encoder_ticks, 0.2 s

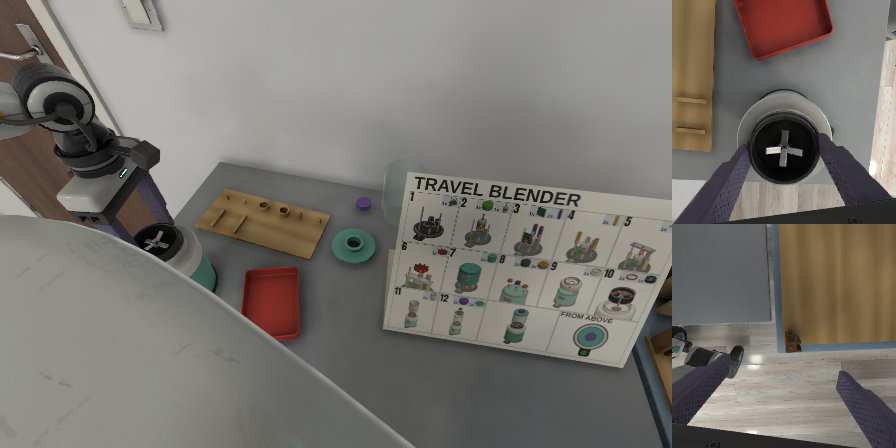R joints 42 92 -42 123 -89 90 22, 329 -410 964, 0 0 -100, 18 -98 0, 128. L joints 85 117 -95 125 -93 81 -50, 226 503 919, 0 0 -100, -85 -52 0, 80. Torso joints 392. Base. Head 36 49. Camera 133 46 1358, 53 39 -75, 59 -81 0
2527,3090,1574,3447,1039,3070,2296,128,3013,3375,970,3468,986,2966,1475,80,392,0,0,2048,2459,2606

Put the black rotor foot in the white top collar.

2527,3090,1574,3447,1039,3071,2296,128,3013,3375,970,3468,986,2966,1475,95,392,0,0,2048,2459,2605
